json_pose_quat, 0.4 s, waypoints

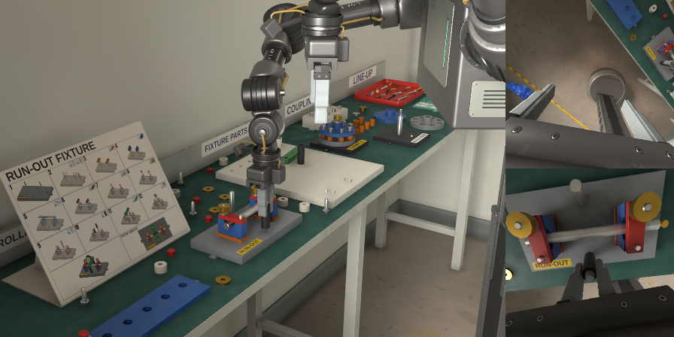R 489 -75 63, 0 0 -100, -46 -89 0, 20. L 400 330 442, 0 0 -100, 0 -100 0, 110. Base. Camera 486 1482 781, 2 -93 -37, -100 -2 0
{"right": {"position": [0.489, -0.075, 0.063], "rotation": [0.001, -0.972, 0.236, 0.000], "gripper": 0.020}, "left": {"position": [0.400, 0.330, 0.442], "rotation": [0.000, -1.000, 0.000, 0.000], "gripper": 0.110}, "base": [0.000, 0.000, 0.000]}

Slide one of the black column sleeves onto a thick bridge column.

{"right": {"position": [0.489, -0.074, 0.050], "rotation": [0.002, -0.972, 0.236, -0.001], "gripper": 0.034}}
